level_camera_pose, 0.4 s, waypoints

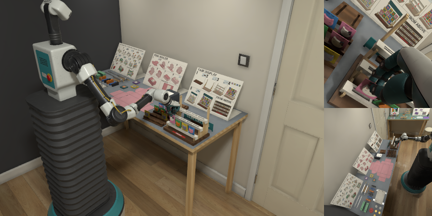R 65 875 1562, 5 100 8, 68 -9 73, 0, tips 15 40 124, 24 52 125, 6 51 126, -11 43 56, -22 42 51. Base. Camera 1798, 0 47 88, 100 0 0
R516719641505600508568491573000t500500500i500500500m500500500r500500500l500500500 B500500500

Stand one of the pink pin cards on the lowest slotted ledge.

R516720641505600507568491573000t500511496i499496498m500495497l501500500
